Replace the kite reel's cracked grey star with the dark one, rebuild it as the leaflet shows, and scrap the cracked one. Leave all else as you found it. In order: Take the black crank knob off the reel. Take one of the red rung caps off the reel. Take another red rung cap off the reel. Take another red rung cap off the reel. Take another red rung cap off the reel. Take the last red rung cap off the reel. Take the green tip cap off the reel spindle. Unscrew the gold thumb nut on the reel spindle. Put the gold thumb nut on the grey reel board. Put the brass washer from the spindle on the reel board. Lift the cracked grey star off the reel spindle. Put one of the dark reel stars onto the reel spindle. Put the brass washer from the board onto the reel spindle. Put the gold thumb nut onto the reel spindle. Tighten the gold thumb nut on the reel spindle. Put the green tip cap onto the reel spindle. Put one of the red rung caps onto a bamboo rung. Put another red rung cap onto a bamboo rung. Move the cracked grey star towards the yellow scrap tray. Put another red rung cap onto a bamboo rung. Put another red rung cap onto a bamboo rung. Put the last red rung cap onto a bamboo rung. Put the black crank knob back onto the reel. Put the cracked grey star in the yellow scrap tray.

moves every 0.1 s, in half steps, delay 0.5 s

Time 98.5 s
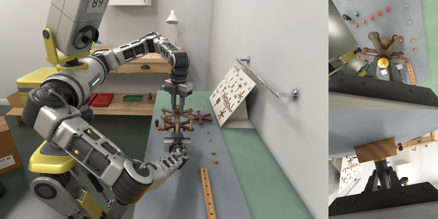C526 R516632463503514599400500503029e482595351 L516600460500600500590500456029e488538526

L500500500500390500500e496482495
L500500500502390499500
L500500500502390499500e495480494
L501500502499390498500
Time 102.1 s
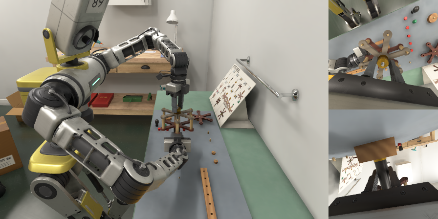C526 R517632463503514599400500503029e482595351 L516600460500600500574500567035e488534526

L500500500500610500500e503512501
L500500500500610500500
L500500500500610500500
L500502500500610500500e503510501
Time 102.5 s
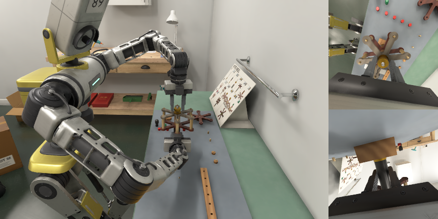C526 R517632463503514599400500503029e482595351 L516600460500600500600500491035e488537526

L500500500500610500500
L500500500500610500500
L500500500500610500500e502506499
L500500500500610500500
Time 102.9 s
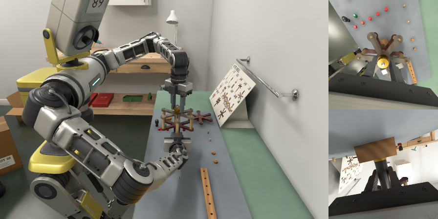C526 R516632463503514599400500503029e482595351 L516600460500600500561500421035e489541527

L500500500500610500500
L500500500500602500500
L500500500500564500500
L500500500500524500500
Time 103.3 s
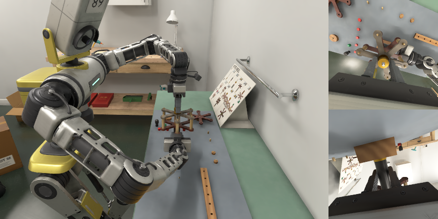C526 R517632463503514599400500503029e482595351 L516600460500600500484500401035e489542527

hold
L500500500
L500500500500498500465
hold
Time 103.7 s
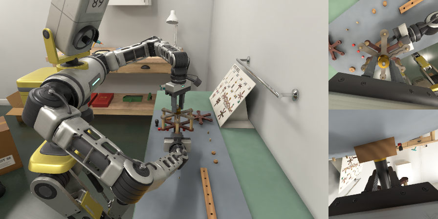C526 R517632463503514599400500503029e482595351 L516600460500600500421500439035e490545527

hold
hold
L500500500500494500500e498492501
L500500500500456500500e497486499
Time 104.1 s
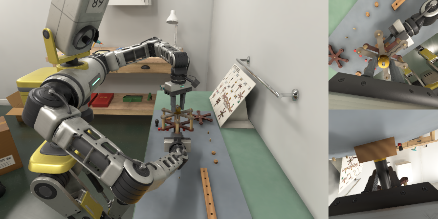C526 R517632463503514599400500503029e482595351 L516600460500600500418500443035e490545527

L500500500500414500500
L500500500500394500500
L500500500500390500500
L500500500500388500500e497486499
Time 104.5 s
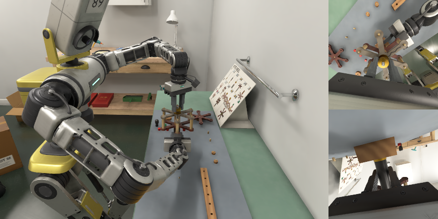C526 R517632463503514599400500503029e482595351 L516600460500600500419500441029e490544527

L500500500500390500500
L500500500502390499500
L500500500502390499500e497488499
L501500502500390500500
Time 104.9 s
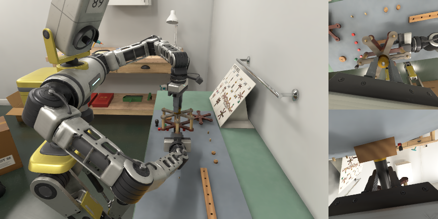C526 R517632463503514599400500503029e482595351 L516600460500600500478500403029e490543527

L501500502500390500500e496484497
L500500500502388499500
L500500500502390499500
L501500502500390500500e496486497
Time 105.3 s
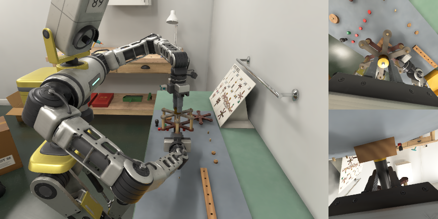C526 R517632463503514599400500503029e482595351 L516600460500600500556500417029e489540526

L501500502500390500500
L500500500502390499500
L500500500502390499500e496480493
L500500500502390499500
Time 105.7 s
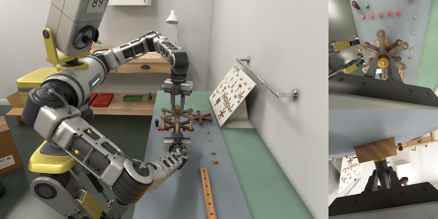C526 R516632463503514599400500503029e482595351 L516600460500600500599500485029e489537526

L501500502502390499500
L501500502500390500500e496482495
L501500502502390499500
L500500500502390499500
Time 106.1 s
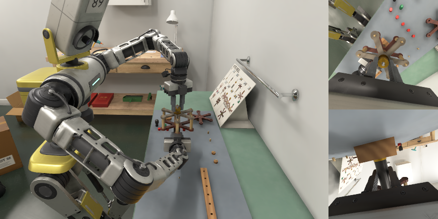C526 R516632463503514599400500503029e482595351 L516600460500600500578500562029e488534525

L501500502502388499500e494480492
L501500502502388499500
L501500502502390499500
L500500500500390500500e493476490
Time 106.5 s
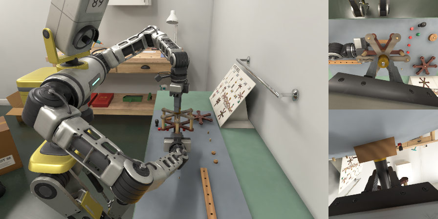C526 R516632463503514599400500503029e482595351 L516600460500600500518500598029e487531525

L500500500500390500500
L500500500500390500500
L500500500500398500500e494478487
L500500500500436500500
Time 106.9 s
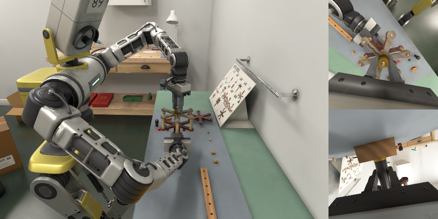C526 R516632463503514599400500503029e482595351 L516600460500600500432500573029e486527523

L500500500500476500515
L500500500500496500507
hold
hold
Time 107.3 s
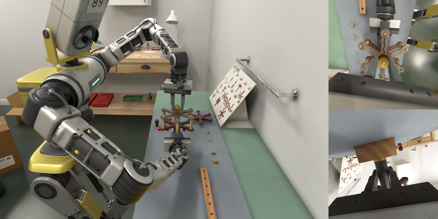C526 R516632463503514599400500503029e482595351 L516600460500600500400500502029e484522520

L500500500500508500500
L500500500500544500500
L500500500500582500500
L501500502500602500500e505520511
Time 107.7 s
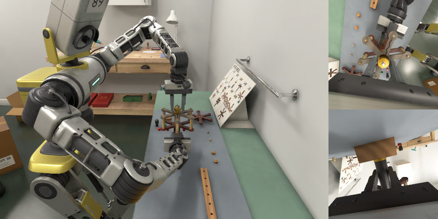C526 R516632463503514599400500503029e482595351 L516600460500600500400500491036e484521520

L500500500500604500500
L500500500500604500500
L500500500500606500500e505518506
L500500500500606500500
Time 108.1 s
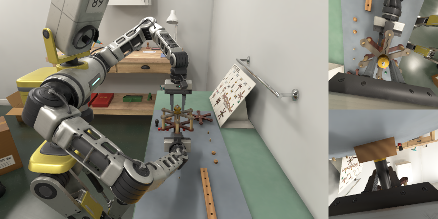C526 R516632463503514599400500503029e482595351 L516600460500600500403500523036e485523521

L500500500500604500500
L500500500500604500500e504514505
L500500500500606500500
L500500500500606500500
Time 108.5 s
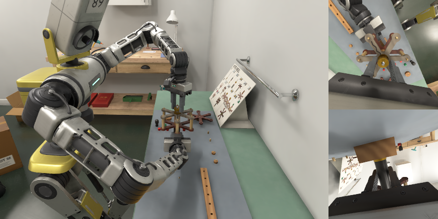C526 R516632463503514599400500503029e482595351 L516600460500600500439500579036e486527523

L500500500500604500500e504516505
L500500500500604500500
L500500500500606500500
L500502500502606499500e504512500
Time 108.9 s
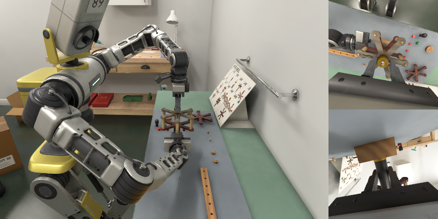C526 R517632463503514599400500503029e482595351 L516600460500600500523500597036e487531525

L500500500500598500500
L500500500500560500500
L501500502500522500500
L500500500
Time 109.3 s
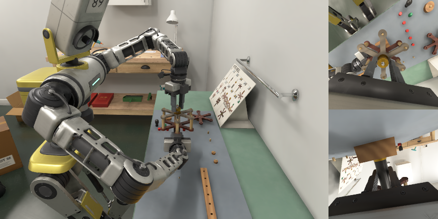C526 R517632463503514599400500503029e482595351 L516600460500600500585500553036e488535526

hold
L500500500500498500464
hold
hold
